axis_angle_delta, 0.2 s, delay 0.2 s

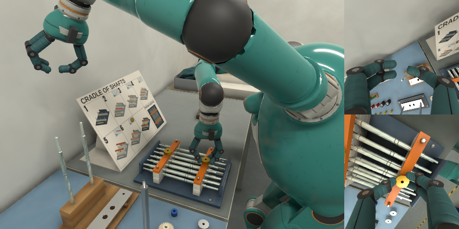R 284 169 85, 1 -1 -100, -88 -48 0, 19, tips 0 -19 145, 12 16 146, -12 19 146. L 616 410 410, 51 10 -86, -43 -83 -35, 19, tips 0 18 129, 12 -17 131, -12 -17 130. Base. Camera 153 796 554, 34 -83 -43, -93 -38 1

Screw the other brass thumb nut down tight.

right position: -0.1 0.1 0.0; rotation: 0.01 0.00 -1.00 53.8; gripper: 0.5; thumb: 0.0 2.3 -1.0; index: 0.0 -1.7 -0.7; middle: 0.0 -1.8 -0.7
left position: 0.0 0.0 0.1; gripper: 1.9; thumb: 0.0 0.0 0.0; index: 0.0 0.0 0.0; middle: 0.0 0.0 0.0
base: 0.0 0.0 0.0
